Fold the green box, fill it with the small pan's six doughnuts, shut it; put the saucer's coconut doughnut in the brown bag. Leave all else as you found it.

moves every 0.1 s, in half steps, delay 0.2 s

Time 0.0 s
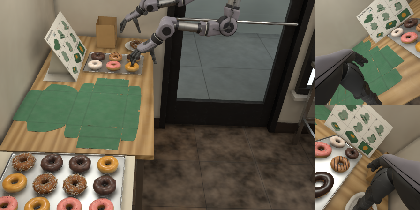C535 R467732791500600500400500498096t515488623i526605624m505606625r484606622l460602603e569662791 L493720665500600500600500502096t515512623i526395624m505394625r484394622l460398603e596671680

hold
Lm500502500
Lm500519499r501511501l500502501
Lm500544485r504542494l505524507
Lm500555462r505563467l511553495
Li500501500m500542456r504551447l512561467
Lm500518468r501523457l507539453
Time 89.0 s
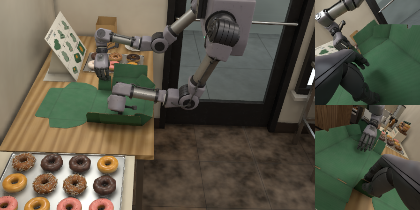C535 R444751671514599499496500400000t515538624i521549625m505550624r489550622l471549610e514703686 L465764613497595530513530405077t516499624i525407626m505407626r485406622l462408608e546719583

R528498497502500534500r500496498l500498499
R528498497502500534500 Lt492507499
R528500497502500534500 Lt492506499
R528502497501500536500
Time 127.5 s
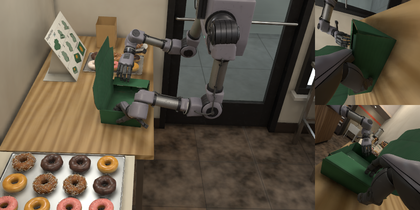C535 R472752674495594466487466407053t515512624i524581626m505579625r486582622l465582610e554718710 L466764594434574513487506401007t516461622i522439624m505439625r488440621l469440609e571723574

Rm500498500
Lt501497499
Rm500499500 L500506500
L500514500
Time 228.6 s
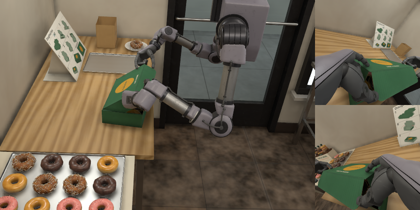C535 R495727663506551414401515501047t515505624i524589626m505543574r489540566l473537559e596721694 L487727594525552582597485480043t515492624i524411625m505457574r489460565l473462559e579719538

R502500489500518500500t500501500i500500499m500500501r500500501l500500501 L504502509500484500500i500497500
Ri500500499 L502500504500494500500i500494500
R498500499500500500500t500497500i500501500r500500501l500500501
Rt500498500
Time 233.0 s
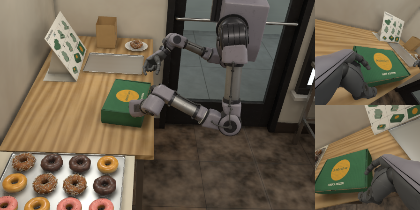C535 R505739675495565424412534534031t515515625i523578625m505543574r489540565l473538559e610718696 L494738590530561573595485474031t515486624i523422626m505457574r489460566l473462559e583717534

R523498602535516489500 L507486467487546539500
R523498602537516490500 L507488467485546538500t500499500i500501500
R520498598534516491500 L506488468485546538500
R521498601535516489500 L509488468485546538500
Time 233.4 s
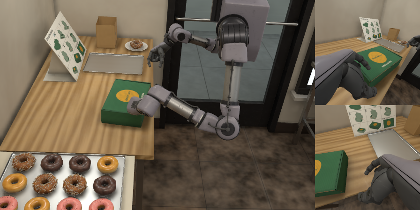C535 R510739698492582444420528553031t515514625i523578625m505543574r489540566l473538559e615709715 L496736581531578554582507443030t515485624i523422626m505457574r489460566l473462559e578711521

R521500601535516489500 L507488467486546536500
R521500601535516489500 L508488465485546538500
R521500601535516489500 L509490468485546538500
R522500599534516491500 L510490469485546538500
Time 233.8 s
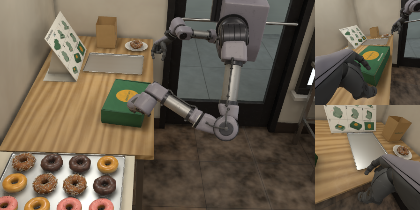C535 R514739721494595468429518568031t515514625i523578625m505543574r489540566l473538559e617697731 L497733573522591535552519417029t515484625i523423626m505457574r489460566l473462559e574705512

R523500602537516490500 L511490464485546538500
R521500594534516491500 L510492466486542534500
R513502558520510494500 L505494477492526521500
L502498494497510508500
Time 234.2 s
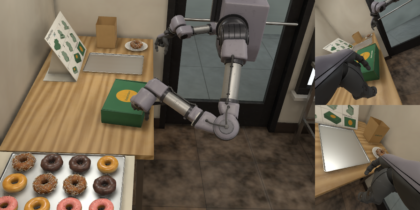C535 R519739744498600494439504579031t515514625i523578625m505543574r489540566l473538559e617688740 L498732565504598520516519403029t515484625i523423626m505457574r489460566l473462559e573698503

hold
hold
R500500500
hold
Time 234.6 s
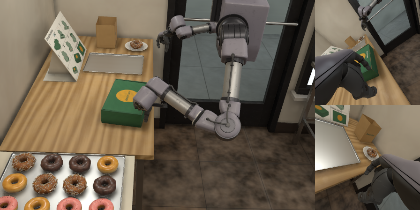C535 R520739749500600500441500581031t515514625i523578625m505543574r489540566l473538559e617687740 L499731563499598517506518402029t515484625i523423626m505457574r489460566l473462559e573697502

B501498501
B504490503
B508479506
B512468508
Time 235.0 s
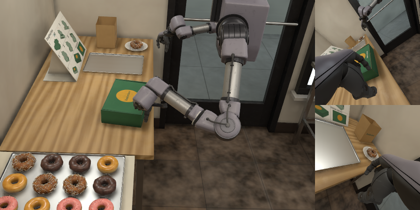C535 R520739749500600500441500581031t515514625i523578625m505543574r489540566l473538559e616687742 L499731564499598517507517402029t515484625i523423626m505457574r489460566l473462559e573697504

B516459511
B520451513
B522444515
B523441516
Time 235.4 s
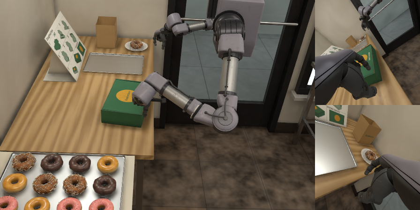C535 R512740763500600500439500579031t515514625i523578625m505543574r489540566l473538559e607687760 L496731576498598517509517402029t515484625i523423626m505457574r489460566l473462559e571697521

B524440516
B524440516
B523442516
B521448514
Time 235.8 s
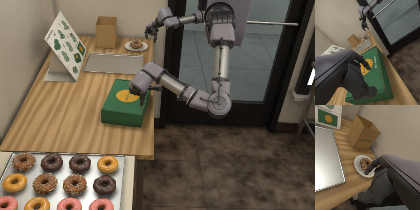C535 R497739785500600500435500576031t515514625i523578625m505543574r489540566l473538559e593687787 L490731598498598517514518403029t515484625i523423626m505457574r489460566l473462559e568697547

B518455512
B515462510
B511472508
B507482505
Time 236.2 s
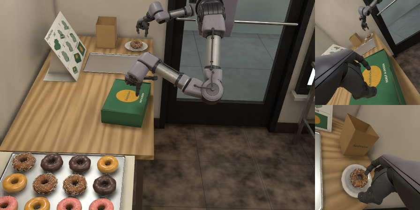C535 R484739804500600500432500573031t515514625i523578625m505543574r489540566l473538559e580687809 L484731617497598517518518403029t515484625i523423626m505457574r489460566l473462559e565697567

hold
hold
hold
hold
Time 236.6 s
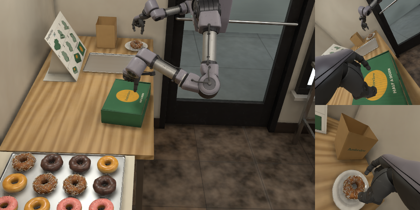C535 R479739810500600500431500572031t515514625i523578625m505543574r489540566l473538559e577687813 L483731623497598517519518403029t515484625i523423626m505457574r489460566l473462559e564697572

hold
hold
hold
R506540502
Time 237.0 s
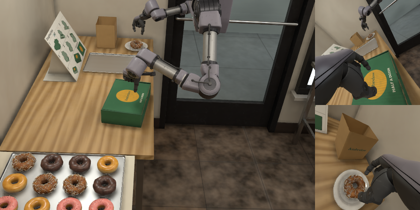C535 R480739809500600500431500572031t515514625i523578625m505543574r489540566l473538559e577687813 L483731622497598517519517403029t515484625i523423626m505457574r489460566l473462559e564697571

R512582500
R517596496500502500500
R513586499t500502500i500499500
R506564502t500504500i500496500m500500499r500500499
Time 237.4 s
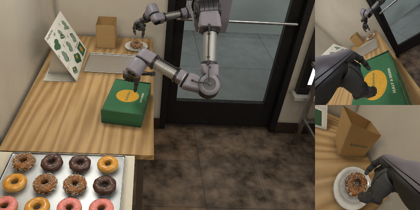C535 R481751809500600499431501573031t515514625i523578625m505543574r489540566l473538559e581700800 L483731622497598517519517403029t515484625i523423626m505457574r489460566l473462559e564697571

R502542501t500502500i500499500m500501500r500499500
R499530502m500501500
R499522502t500505499i500496499m500500499r500500499l500500499
R500516500t500501500i500499500m500499500r500501500l500500501
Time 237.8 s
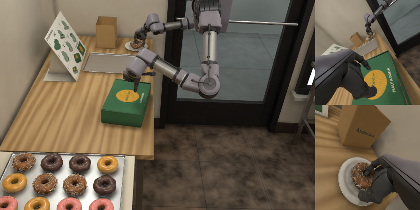C535 R483763810500600500432500573028t515517625i523576625m505544574r489540566l473538559e581706792 L483731622497598517519517403029t515484625i523423626m505457574r489460566l473462559e564697571

R500514500t500503500i500496500
R500508500t500503500l500500501
Rt500503500i500497500m500500497r500500498l500500498
Rt500504500i500497500r500500497
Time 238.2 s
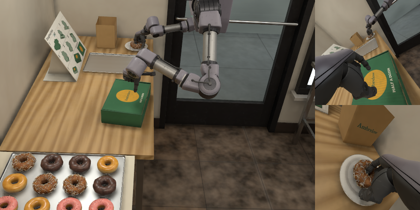C535 R482767810500600500432500573023t515521624i523573625m505543574r489541566l473538560e581707790 L483731622497598517519518403029t515484625i523423626m505457574r489460566l473462559e564697571

Ri500497500m500500497l500500497
Rt500503500i500497500m500500497r500500497l500500498
Rt500503499i500496499l500500498
Rt500502500i500499500m500500504r500499504l500500503
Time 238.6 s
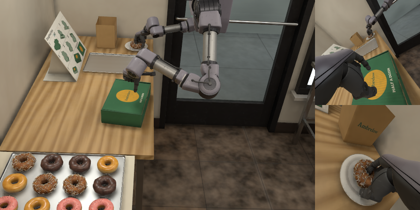C535 R482767810500600500432500573016t515525624i522569625m505543570r489541562l473538556e581707790 L483731622497598517519518403029t515484625i523423626m505457574r489460566l473462559e564697571

Rt500504500i500497500
Rr500500504
Ri500496500
Rt500499500i500498500
Rt500504499i500496499m500500499r500500499l500500499
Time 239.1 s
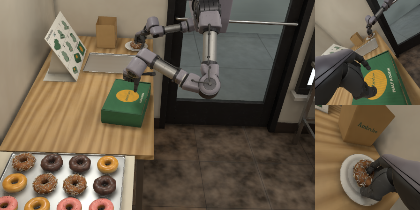C535 R483767810500600500432500573012t515528624i522566625m505543574r489540566l473538560e581707790 L483731622497598517519517403029t515484625i523423626m505457574r489460566l473462559e564697571

Rm500500497r500500497l500500497
hold
Rm500500497r500500497
Rm500500497r500501498l500501498
Rr500501498
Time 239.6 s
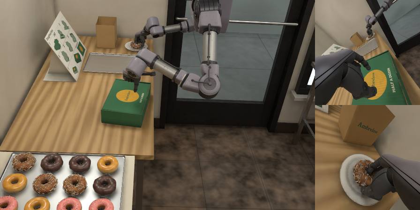C535 R483767810500600500432500573009t515531624i522565625m505543571r489540563l473538557e581707790 L483731622497598517519517403029t515484625i523423626m505457574r489460566l473462559e564697571

hold
R500498500r500500499
R500478500
R500454500
R499432502
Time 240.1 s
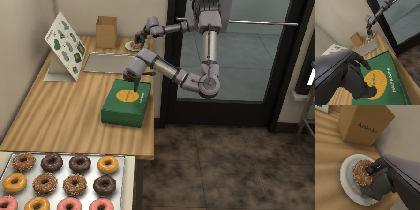C535 R483766810500600500432500573008t515531624i522565625m505543569r489541561l473539555e582706791 L483731622497598517519517403029t515484625i523423626m505457574r489460566l473462559e564697571

R499426502t500502500
R500452500
hold
Ri500498500
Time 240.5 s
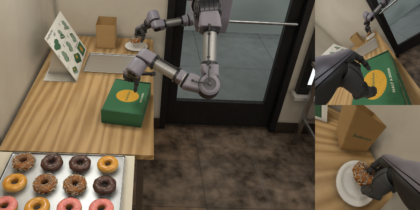C535 R482752810500600500432500573008t515531624i522564625m505543569r489541561l473539555e582698802 L483731622497598517519518403029t515484625i523423626m505457574r489460566l473462559e564697571

hold
Rt500502500
Ri500497499
hold
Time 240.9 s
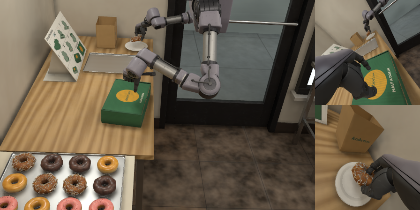C535 R483752810500600500432500573007t515532624i522564625m505543569r489541561l473539555e582698802 L483731622497598517519518403029t515484625i523423626m505457574r489460566l473462559e564697571

Rt501502499
hold
R497492501
R492460502t500502500
R483426504502500501500
R470414507503500502500
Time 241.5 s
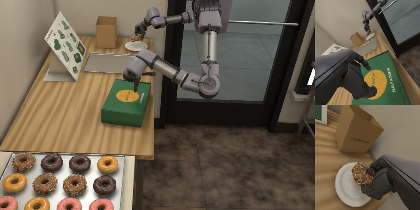C535 R482749809500600500432500573005t515533623i522563625m505543569r489541561l473539555e581695805 L483731622497598517519517403029t515484625i523423626m505457574r489460566l473462559e564697571

R455420507503500502500
R446422506504500505500
R444420507504500505500
R447420509505500503500
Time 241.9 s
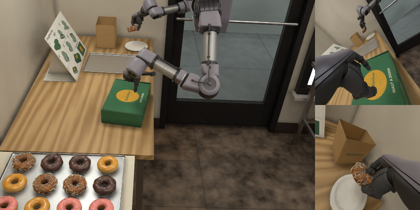C535 R473730811497600503432496573005t515534624i522563625m505543569r489541561l473539555e571686815 L483731622497598517519517403029t515484625i523423626m505457574r489460566l473462559e564697571

R447424509
R441436510501502498500
R433450512500502493500
R423472513495502482500
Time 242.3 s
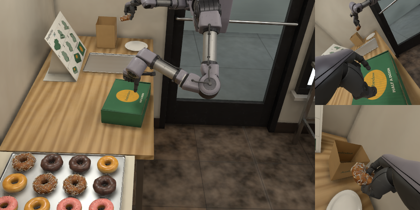C535 R461714814496600505432494573005t515534624i522563625m505543569r489541561l473539555e556691812 L483731622497598517519517403029t515484625i523423626m505457574r489460566l473462559e564697572

R412488515488502474500
R406496514486502470500i500498500
R409500513488502471500
R414500512488502471500
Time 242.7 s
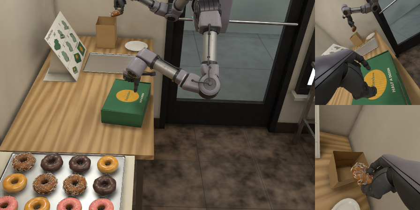C535 R443710817514599496434512574005t515534624i522563625m505543569r489541561l473539555e524699793 L483731622497598517519517403029t515484625i523423626m505457574r489460566l473462559e564697572

R419500512489502472500t500501500
R444500507495500482500t501500500i500499500r500500501
Rt500499500m500500501l500499501
R502506501m500500502r500500502
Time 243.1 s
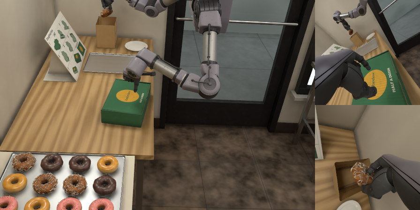C535 R427709818532594487438531572005t515533624i522563625m505543569r489541561l473539555e498686780 L482731622496598517519517403029t515484625i523423626m505457574r489460566l473462559e564697572

R502504501i500499500l500499502
Rm500500502r500500502
hold
Ri500499500l500500501
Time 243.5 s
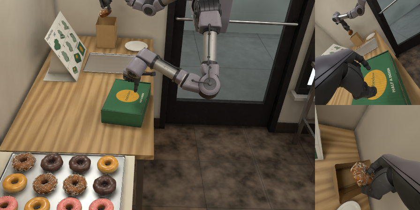C535 R427709819532594488438530573007t515532624i522564626m505543571r489541563l473538557e498686780 L483731622497598517519517403029t515484625i523423626m505457574r489460566l473462559e564697571

Rm500500501r500499501
R500502500
R500528500
R500562500
R500580500m500500501
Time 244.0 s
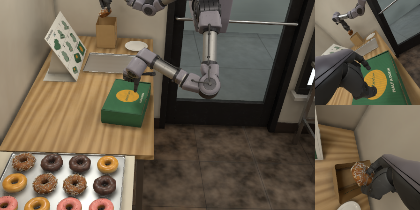C535 R427710819532594488438530573007t515532624i522564626m505543572r489540564l473538558e499687780 L483731622497598517519517403029t515484625i523423626m505457574r489460566l473462559e564697571

R500582500
R500582500l500500501
R500582500
R500582500
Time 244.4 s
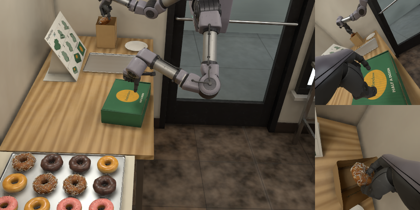C535 R427727819532594488438531573007t515532624i522564626m505543573r489540565l473538558e502691778 L483731622497598517519517403029t515484625i523423626m505457574r489460566l473462559e564697571

R500582500
R502568501
R500552500
R500540500
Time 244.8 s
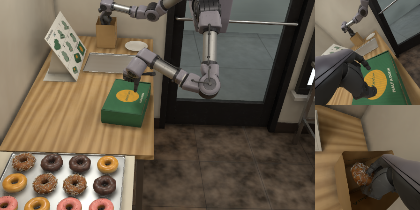C535 R427745819532594488439531573007t515532624i522564626m505543573r489540565l473538559e502694776 L483731622497598517519517403029t515484625i523423626m505457574r489460566l473462559e564697571

R498536499
R500532500
R500530500500500500500
R499520502t500498501i500501500r500500501
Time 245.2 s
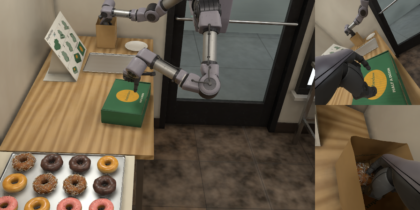C535 R427754818532594488438531573007t515532624i522564626m505543573r489540565l473538559e501693774 L483731622497598517519517403029t515484625i523423626m505457574r489460566l473462559e564697571

R499508502t500491501i501506500m500500501
Rt500487500i501511500r500500501l500500501
Rt500488500i501510500r500500501
hold
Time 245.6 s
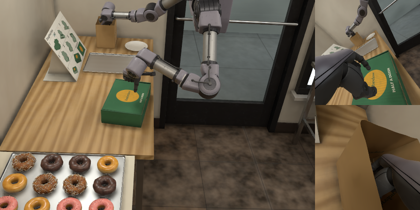C535 R427758819532594488438531573013t515527625i522567626m505543574r489540565l473538559e500693774 L483731622497598517519517403029t515484625i523423626m505457574r489460566l473462559e564697571

hold
hold
hold
hold
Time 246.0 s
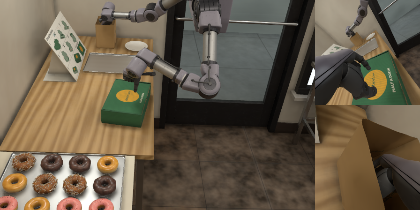C535 R427758819532594488438531573027t515517625i523576626m505543574r489540566l473538560e501693774 L483731622497598517519517403029t515484625i523423626m505457574r489460566l473462559e564697571

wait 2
R500478500
R500452500
R500428500
R500412500
R500400500
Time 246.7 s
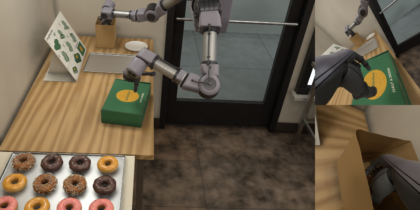C535 R427751819532594488438530573027t515517625i523576626m505543574r489540566l473538560e503694775 L483731622497598517519518403029t515484625i523423626m505457574r489460566l473462559e564697571

R500394500t500499500
R509398501501500503500i500501500
R519406500502500508500i500500499
R539422501504500519500t500497500i500503500
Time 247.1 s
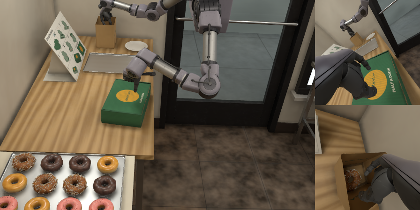C535 R427729819531594488438529573028t515517625i523576626m505543574r489540566l473538560e503692779 L483731622497598517519518403029t515484625i523423626m505457574r489460566l473462559e564697571

R556434502508498529500t500499500i500501500
R565440501508498531500t500496500i500504500
R562444499507498530500t500494500i500506500
R539464499503498518500t500490500i501509500
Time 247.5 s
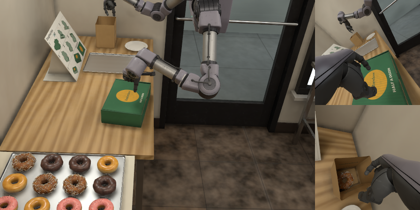C535 R436712819515599494434515574030t515515625i523578626m505543574r489540566l473538560e520698791 L483731622497598517519518403029t515484625i523423626m505457574r489460566l473462559e564697571

Rt500489500i501510500
Rt500489500i501511500
Rt500489500i501511500
R500500500500500500500t500489499i501511500
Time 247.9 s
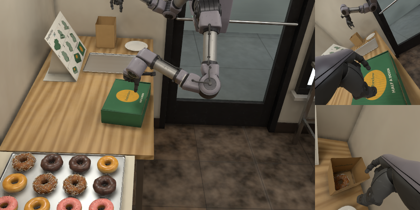C535 R442706819504600496432505573046t515505625i524588626m505543574r489540566l473538560e529697799 L483731622497598517519518403029t515484625i523423626m505457574r489460566l473462559e564697571

R500500500t501489498i501510499
Ri501507499
hold
Rt500498500
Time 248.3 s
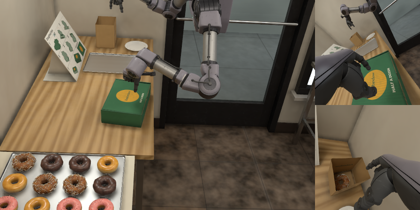C535 R442706819504600496432505573067t515491624i526603625m505543574r489540566l473538560e529697799 L483731622497598517519517403029t515484625i523423626m505457574r489460566l473462559e564697571

hold
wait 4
B498500500
B490501500
B476501500
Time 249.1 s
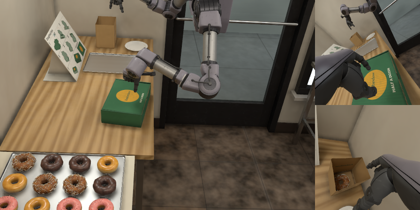C535 R442706819504600496432505573071t515488623i526604625m505543574r489540566l473538560e530697799 L483731622497598517519517403029t515484625i523423626m505457574r489460566l473462559e565697571

B460500500
B449500500
B446500500
B448500500
